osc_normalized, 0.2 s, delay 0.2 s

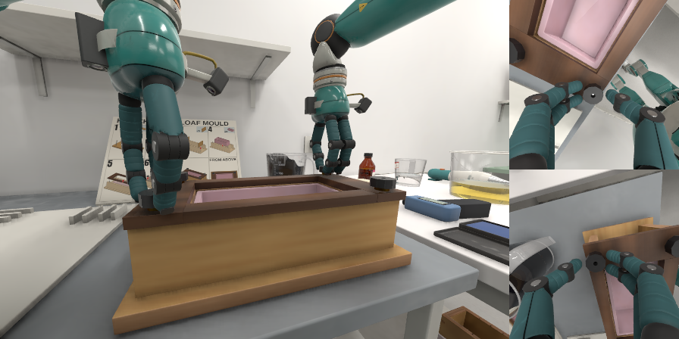R 562 -96 131, 1 -2 -100, -98 -22 -1, 35, tips 0 -26 145, 12 25 147, -12 25 147. L 345 124 129, 0 1 -100, -66 -75 0, 34, tips 0 26 145, 12 -25 147, -12 -25 147. Base. Head 7 9. Camera 196 11 173, 98 11 -15, 12 -99 0

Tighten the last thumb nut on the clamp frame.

[-0.004, 0.003, 0.001, -0.006, 0.011, 0.693, 0.45, 0.000, 0.000, 0.000, 0.000, 0.000, 0.000, 0.000, 0.000, 0.000, 0.006, 0.000, -0.001, 0.007, -0.012, 0.692, 0.47, 0.000, 0.000, 0.000, 0.000, 0.000, 0.000, 0.000, 0.000, 0.000, 0.000, 0.000, 0.000, 0.000, 0.000]
